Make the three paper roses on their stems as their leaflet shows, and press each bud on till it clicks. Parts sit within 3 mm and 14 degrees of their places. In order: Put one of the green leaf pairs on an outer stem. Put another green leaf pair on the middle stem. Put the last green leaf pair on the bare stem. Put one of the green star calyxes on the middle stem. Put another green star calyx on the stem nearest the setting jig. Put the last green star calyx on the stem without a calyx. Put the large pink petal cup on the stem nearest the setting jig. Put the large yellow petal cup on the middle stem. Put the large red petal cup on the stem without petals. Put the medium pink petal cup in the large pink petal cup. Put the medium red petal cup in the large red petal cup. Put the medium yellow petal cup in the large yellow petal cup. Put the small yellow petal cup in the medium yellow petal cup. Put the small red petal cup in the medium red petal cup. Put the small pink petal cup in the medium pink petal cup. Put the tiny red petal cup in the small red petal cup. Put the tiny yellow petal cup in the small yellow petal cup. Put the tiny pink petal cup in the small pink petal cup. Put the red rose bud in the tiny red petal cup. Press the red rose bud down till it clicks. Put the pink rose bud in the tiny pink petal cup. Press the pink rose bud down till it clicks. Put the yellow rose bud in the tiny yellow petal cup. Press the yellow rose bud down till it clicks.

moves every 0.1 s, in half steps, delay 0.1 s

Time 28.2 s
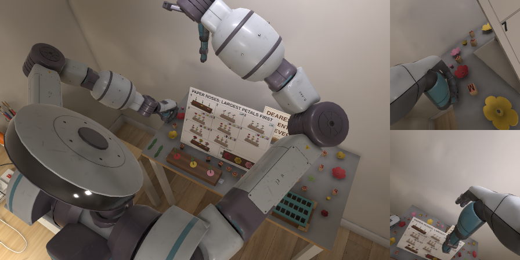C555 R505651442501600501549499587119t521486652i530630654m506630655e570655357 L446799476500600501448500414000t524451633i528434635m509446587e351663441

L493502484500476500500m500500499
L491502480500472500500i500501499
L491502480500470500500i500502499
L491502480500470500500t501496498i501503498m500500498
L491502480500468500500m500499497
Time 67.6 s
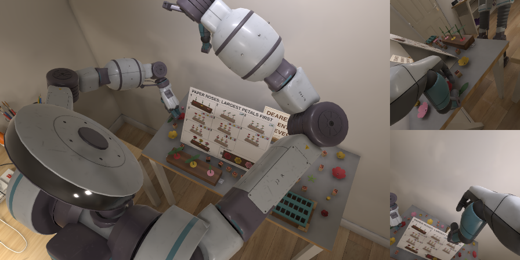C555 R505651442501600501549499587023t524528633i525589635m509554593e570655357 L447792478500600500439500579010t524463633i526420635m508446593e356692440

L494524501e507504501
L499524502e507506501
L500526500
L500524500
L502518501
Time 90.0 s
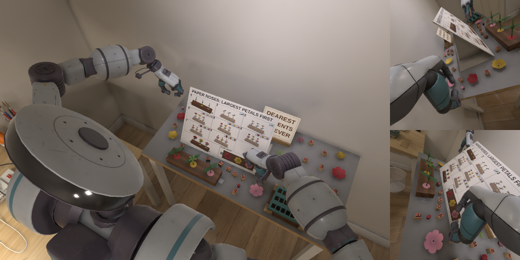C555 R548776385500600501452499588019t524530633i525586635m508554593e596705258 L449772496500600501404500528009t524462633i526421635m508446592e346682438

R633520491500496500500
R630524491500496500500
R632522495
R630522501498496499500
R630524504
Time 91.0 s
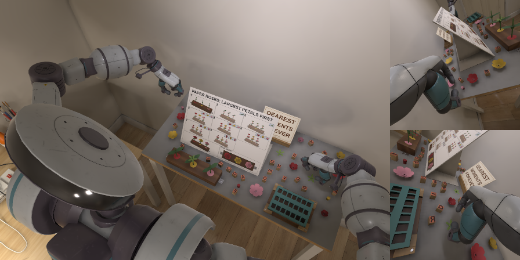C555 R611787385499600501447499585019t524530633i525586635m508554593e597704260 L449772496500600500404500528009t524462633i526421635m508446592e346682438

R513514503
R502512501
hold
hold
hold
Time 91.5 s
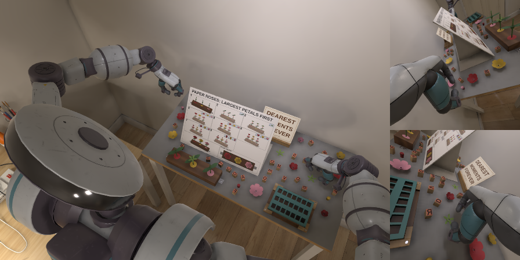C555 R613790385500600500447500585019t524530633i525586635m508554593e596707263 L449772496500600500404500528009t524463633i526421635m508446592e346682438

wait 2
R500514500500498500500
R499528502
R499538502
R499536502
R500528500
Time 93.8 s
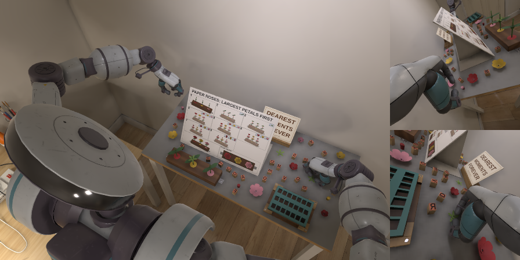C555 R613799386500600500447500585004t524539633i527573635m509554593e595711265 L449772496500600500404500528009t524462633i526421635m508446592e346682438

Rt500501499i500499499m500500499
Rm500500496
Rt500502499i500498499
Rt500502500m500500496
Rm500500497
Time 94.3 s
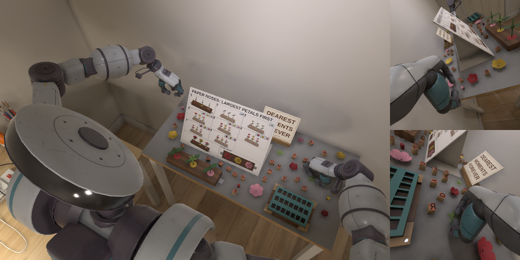C555 R613799386500600500447500585003t524540632i527572635m509554589e595711265 L449772496500600500404500528009t524463633i526421635m508446592e346682438

Rm500500497
hold
R500496500
R500490500
R499476502
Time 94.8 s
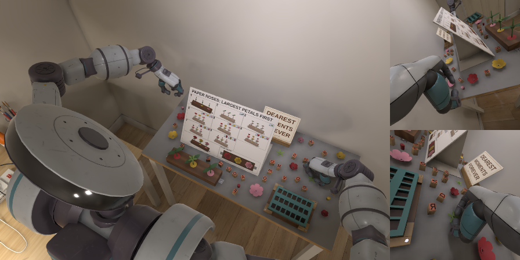C555 R613798386500600500447500585002t524540633i527572635m509554586e595711265 L449772496500600500404500528009t524462633i526421635m508446592e346682438

R497460500
R482442501
R458428502
R428426507
R404432508
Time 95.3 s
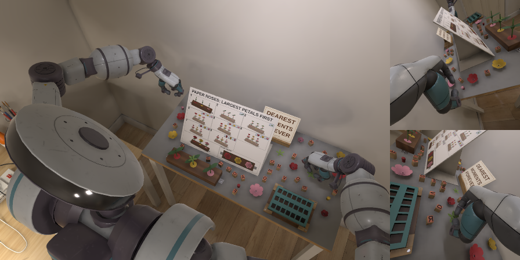C555 R608785386501600500447500585002t524540633i527572635m509554586e596706261 L449772496500600500404500528009t524463633i526421635m508446592e346682438

R384448507499502502500e505472478 L500500500
R374462507e504478485
R370472509500502503500e501490493
R370478509
R370482509502502501500
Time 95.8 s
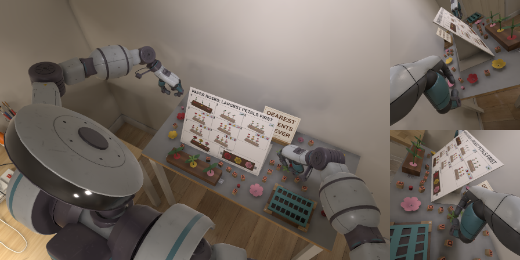C555 R577774388501600500448500586002t524540633i527572635m509554586e597700257 L449772496500600500404500528009t524463633i526421635m508446592e346682438

R369486507
R369484507500502503500
R370482509e501520534
R370484509e499526543
R369484507500502500500e496534550
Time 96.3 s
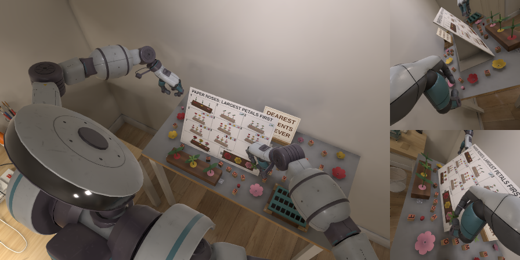C555 R544770390501600500450500587002t524540633i527572635m509554586e597704262 L449772496500600500404500528009t524463633i526421635m508446592e346682438

R367482509
R367484509
R374488507
R385492506
R411498506
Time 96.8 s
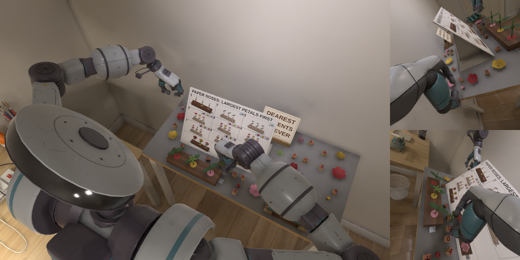C555 R511766392501600500451500587002t524540633i527572635m509554586e594715278 L449772496500600500404500528009t524463633i526421635m508446592e346682438

R441506504500502500500
R470510502
R490512500
R498508499
hold
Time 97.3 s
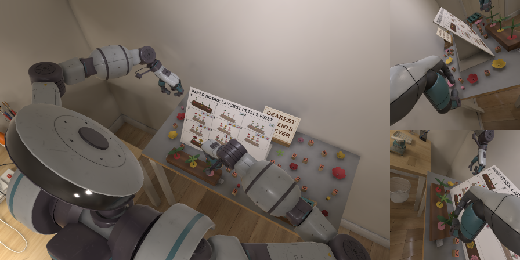C555 R500768393501600500452500588002t524540633i527572635m509554586e590723287 L449772496500600501404500528009t524463633i526421635m508446592e346682439

hold
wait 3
R500504500
R501508498
R500510500
R500510500e501496498
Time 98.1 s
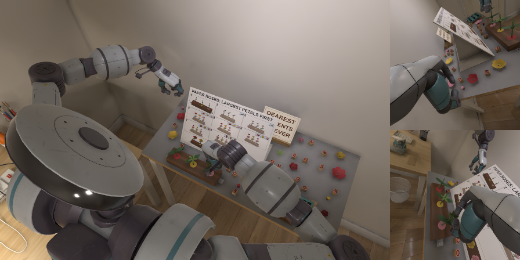C555 R500769392501600501452500588002t524540633i527572635m509554586e590724286 L449772496500600500404500528009t524463633i526421635m508446592e346682438

R500508500
R500506500
R500504500
hold
hold
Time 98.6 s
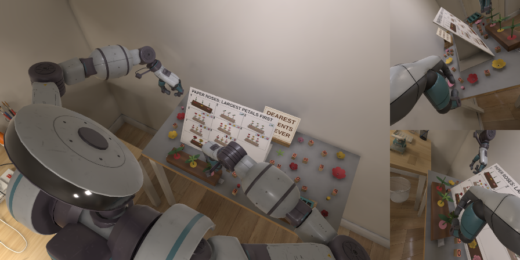C555 R500770392501600501452500588002t524540633i527572635m509554586e590724286 L449772496500600500404500528009t524463633i526421635m508446592e346682438

R500510500
R500518500
R501526498
R500526500
R500522500
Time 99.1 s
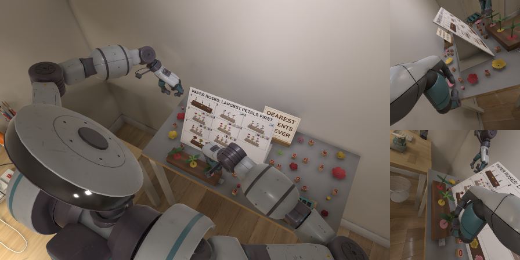C555 R500773392501600500452500588002t524540633i527572635m509554586e589725285 L449772496500600500404500528009t524463633i526421635m508446592e346682438

R500514500
hold
hold
R502502501
hold
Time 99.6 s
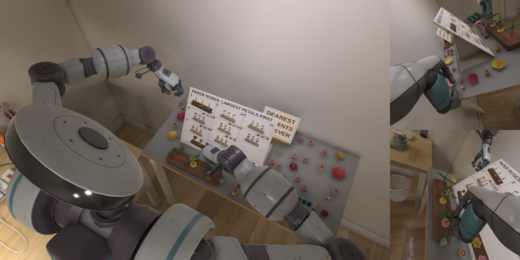C555 R500777392501600501452500588002t524541633i527572635m509554586e589726285 L449772496500600501404500528009t524463633i526421635m508446592e346682438

hold
hold
hold
hold
Rt500498500i500502500m500500501
Rt500493500i499509500m500499504
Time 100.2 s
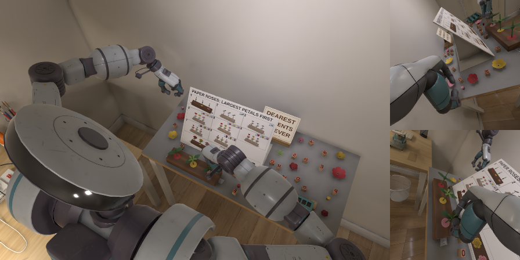C555 R500777392501600501452500588002t524541633i527572635m509554586e589726285 L449772496500600500404500528009t524463633i526421635m508446592e346682438

Rt500490502i498513501m500500507
Rt500491502i499511501
Rt500495500i499506500
hold
Rt500500499
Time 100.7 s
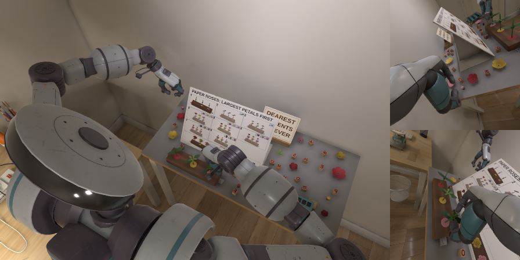C555 R500777393501600501452500588019t524530635i526585635m509554593e589726285 L449772496500600500404500528009t524463633i526421635m508446592e346682438

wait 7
R507498503
R515494507
R521480506
R526468500
R556466491501498498500
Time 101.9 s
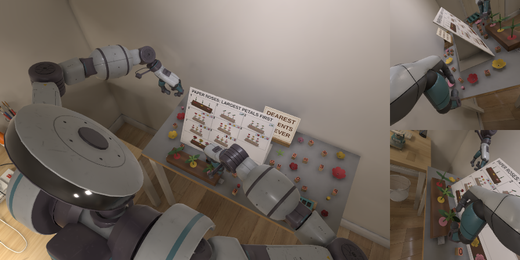C555 R502775393501600500452500588019t524530633i525586635m509554593e590725284 L449772496500600500404500528009t524462633i526421635m508446592e346682438

R591474483
R616484477501500498500
R625494472502500497500
R626502470e518432417
R626508470502498494500e513434423
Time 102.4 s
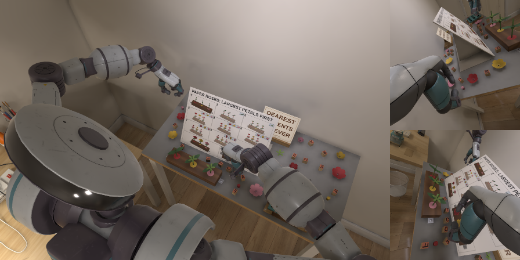C555 R525769389503600502451500587019t524531633i525586635m509554593e595711269 L449772496500600500404500528009t524463633i526421635m508446592e346682438

R625512469502498494500
R623514471502500494500
R626518478504500495500
R626520490504500495500
R619524511502498494500
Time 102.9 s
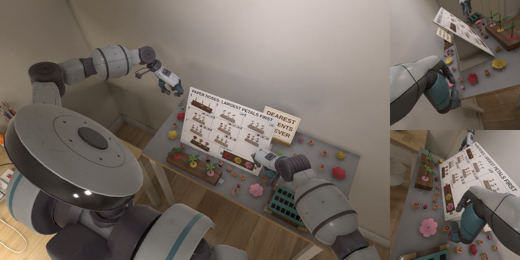C555 R557772382507600505450499587019t524530633i525586635m509554593e597697251 L449772496500600501404500528009t524463633i526421635m508446592e346682438

R605526538502498494500
R580528569
R556528593501500496500e503544582
R531528612502500494500e500548602
R519528620503500493500
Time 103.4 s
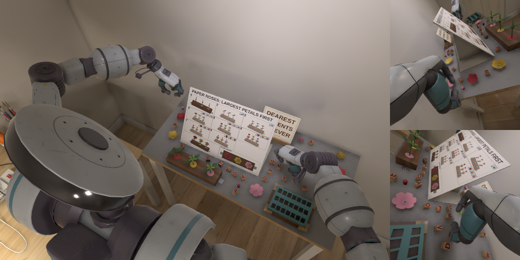C555 R581779394509599507449499586019t524530633i525586635m509554593e597702259 L449772496500600501404500528009t524462633i526421635m508446592e346682438

R507532613502498494500
R501534595502500494500
R498532563
R498528532
R500520510
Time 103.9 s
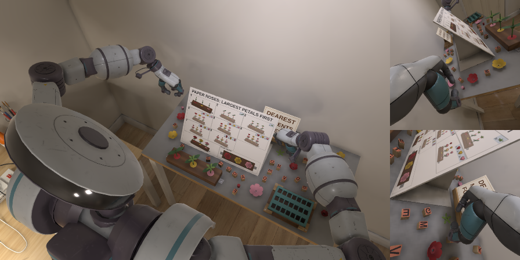C555 R584787419513599508448500586019t524530633i525586635m509554593e594714283 L449772496500600500404500528009t524463633i526421635m508446592e346682438

R498514503
hold
hold
hold
hold
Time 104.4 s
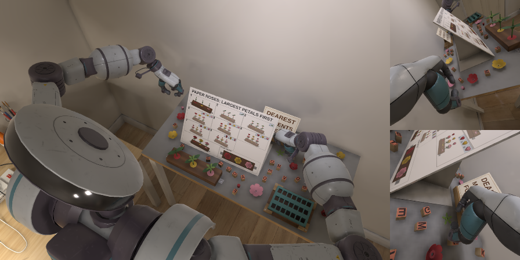C555 R584790420514599508448500586019t524530633i525586635m509554593e594715285 L449772496500600501404500528009t524462633i526421635m508446592e346682438

hold
R500504497502500494500
R498510499505500491500
R498520499
R500524500502500497500
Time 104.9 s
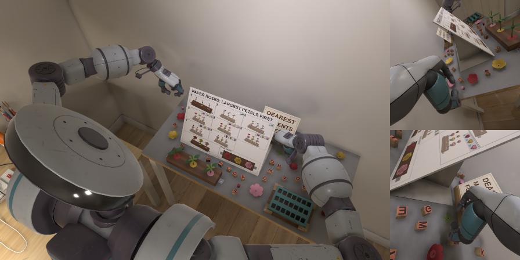C555 R584791420517598510449500586019t524530633i525586635m509554593e594716284 L449772496500600500404500528009t524463633i526421635m508446592e346682438

R500528500
R498528499e498504503
R498524499
R500516500
R500512500
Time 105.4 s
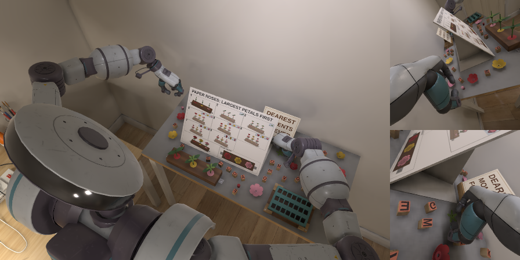C555 R584798420518598511449500586019t524530633i525586635m509554593e593717284 L449772496500600501404500528009t524463633i526421635m508446592e346681438

hold
hold
R502504501
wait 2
R501504498m500501501
R500504497i500501501
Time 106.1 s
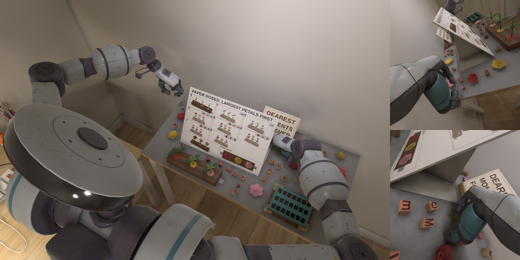C555 R584798420518598512448499586019t524530633i525586635m509554593e593718284 L449772496500600500404500528009t524462633i526421635m508446592e346682438

hold
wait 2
R500502500t500504500i500497501
Rt500505500i501495501
Ri501495500
Ri501495500m500499500
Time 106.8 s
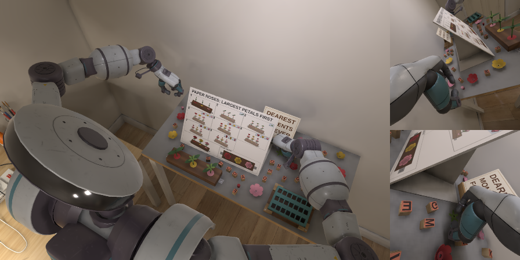C555 R584798420518598511449499586014t524534633i526583636m509555593e593718284 L449772496500600500404500528009t524462633i526421635m508446592e346682438

R501502498t500501500i501495500
Rt500501500i500495500
Rt500502500i500495500
R500500500t500503499i500495500
Rt500503500i501495501
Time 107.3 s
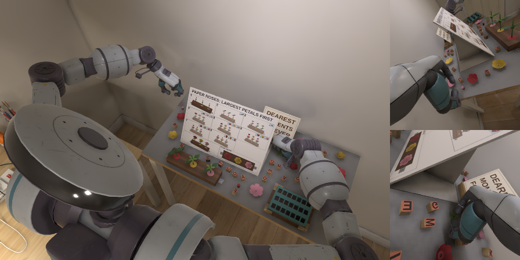C555 R584798420518598511449500586008t524537634i526576635m509554593e593718284 L449772496500600500404500528009t524463633i526421635m508446592e346681438

Rt500503500i501495501
Rt500504500i501495500
Rt500499500i500495500
Ri500495500
Rt500502499i500499499m500500499
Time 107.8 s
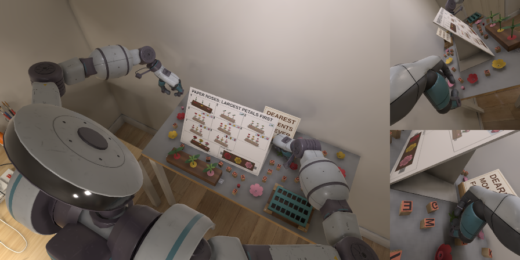C555 R584798420518598511449500586001t524539634i527568635m509554593e593718284 L449772496500600501404500528009t524462633i526421635m508446592e346681438

Rt500504499i500499499m500500497
Rt500505499i500499499m500499496
Rm500499496
Rm500500496
hold
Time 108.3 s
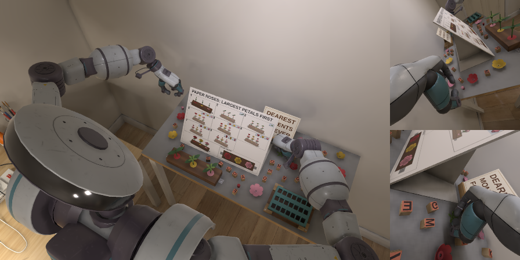C555 R584798420518598511449500586000t524540634i527568635m509553589e593718284 L449772496500600501404500528009t524463633i526421635m508446592e346681438

hold
R500498500t501503499m500501498
R500496500
R500490500
R498486499
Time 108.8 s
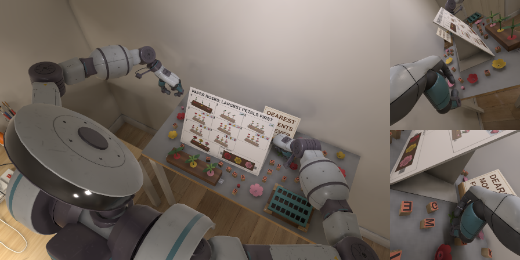C555 R584798420518598511449500586000t524541634i527568635m509555585e593718284 L449772496500600500404500528009t524462633i526421635m508446592e346681438

R500482497
R498482496
R500480497
R498482499
R498488499
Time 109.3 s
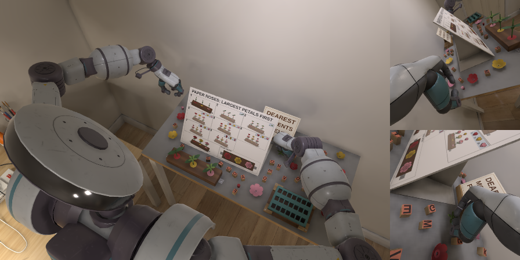C555 R584793419518598511449500586000t524541634i528567635m509555585e594716282 L449772496500600500404500528009t524462633i526421635m508446592e346681438

hold
hold
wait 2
R500492500
R500482497
R498470486
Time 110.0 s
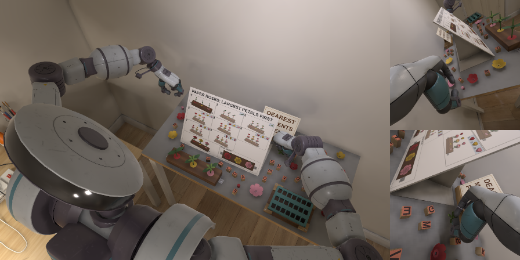C555 R583791419518598511449500586000t524541634i528567635m509555585e594715282 L449772496500600500404500528009t524462633i526421635m508446592e346681438

R498462465
R495454429
R489448399502500501500
R480446384502502501500
R469448388502502501500e507430393
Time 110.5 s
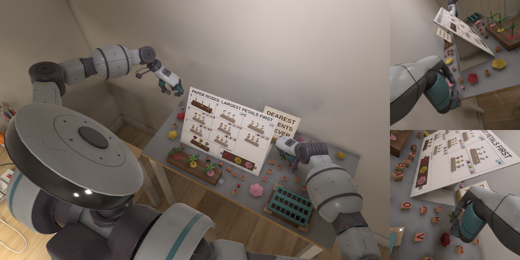C555 R582780403519598512449499586000t524541634i528567635m509555585e597707268 L449772496500600500404500528009t524463633i526421635m508446592e346682438

R450452419
R430456457500502500500
R400466494
R378474515500502500500
R366482526
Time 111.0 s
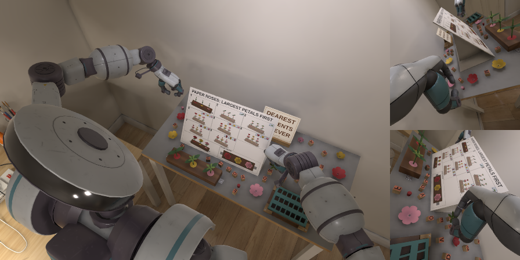C555 R564769389520597513450499587000t524541634i528567635m509555585e597697252 L449772496500600500404500528009t524462633i526421635m508446592e346682438

R364486529502502501500
R364490532e492558578
R364492532503502500500e486564588
R366492533e478570598
R366496533501502498500e469578606
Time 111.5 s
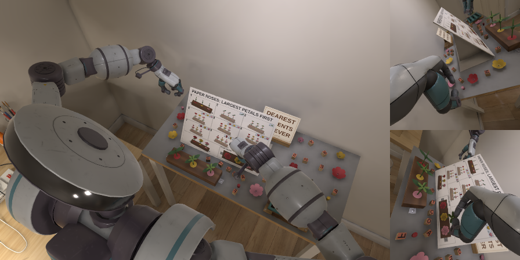C555 R529766397520597514452497588000t524542634i528567635m509555585e595711270 L449772496500600501404500528009t524463633i526421635m508446592e346681438

R366492536502502497500e459576616
R365492538e449574621
R365492538503502500500e438570625
R365492538e430566626
R365492538501502498500e420560626
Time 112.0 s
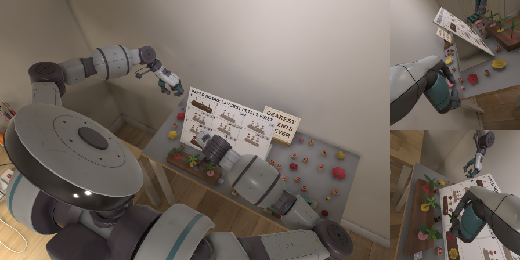C555 R495764406521597515454496589000t524542634i528567635m509555585e584730299 L449772496500600500404500528009t524462633i526421635m508446592e346681438

R366496536501502498500e413552622
R374502532e411544608
R389508527501500498500e417540587
R421514519e439528557
R453518511t500503499i500498500
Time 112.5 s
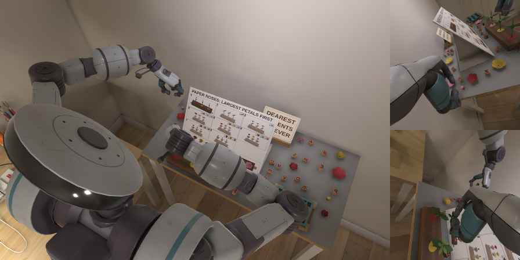C555 R464764415522596515456496590000t524542633i528567635m509555585e563743328 L449772496500600500404500528009t524462633i526421635m508446592e346681438

R482520503
R496512499
R503506500
hold
hold
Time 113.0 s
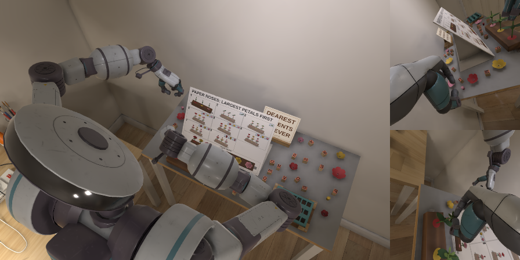C555 R460767416522596516456496589000t524542634i527567636m509555585e558746332 L449772496500600501404500528009t524463633i526421635m508446592e346681438

hold
hold
R498502499
R497506500
R497508500
R499506502
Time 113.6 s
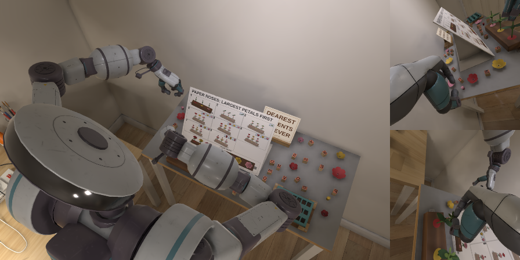C555 R460768416522596516456496589000t524542634i527567636m509555585e557746331 L449772496500600500404500528009t524463633i526421635m508446592e346681438

R500506500
R500506500
hold
hold
hold
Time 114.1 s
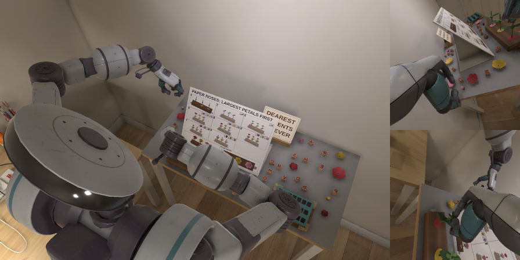C555 R460769416522596516456496589000t524542634i527567636m509555585e557747331 L449772496500600500404500528009t524462633i526421635m508446592e346681438

R500508500
R500518500
R500526500
R500526500
R500520500
R500514500
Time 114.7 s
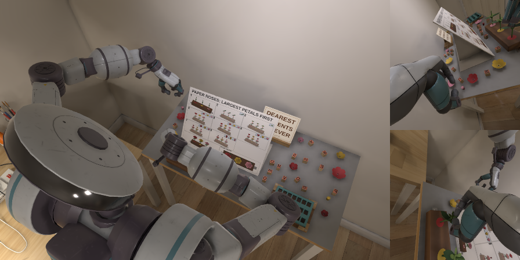C555 R460774416522596515456496589000t524542634i527567636m509555585e557748329 L449772496500600500404500528009t524462633i526421635m508446592e346681438

hold
hold
R500500500
Ri501497498
hold
hold
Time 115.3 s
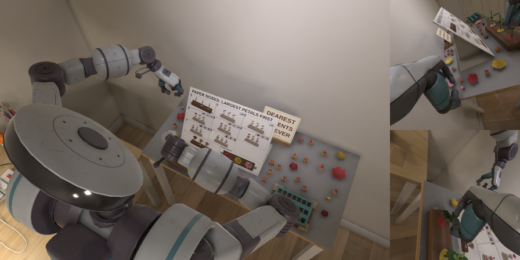C555 R460776416522596516456496589000t524542634i527567636m509555585e557749328 L449772496500600500404500528009t524462633i526421635m508446592e346681438

Rt500501499i500499499
Rt500501500i499500500
Rt500499500i500501500
Ri500501500
Rt500498500i500502500
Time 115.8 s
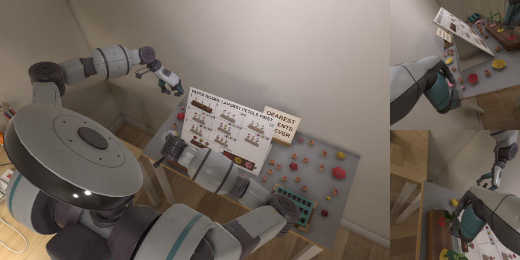C555 R460776416522596516456496589000t524542634i527567636m509555585e557749328 L449772496500600500404500528009t524462633i526421635m508446592e346681438

Rt500498500
Rt500494500i499506500
Rt500490500i498513500m500500504
Rt500486501i498516500m500500505
Rt500491500m500500506
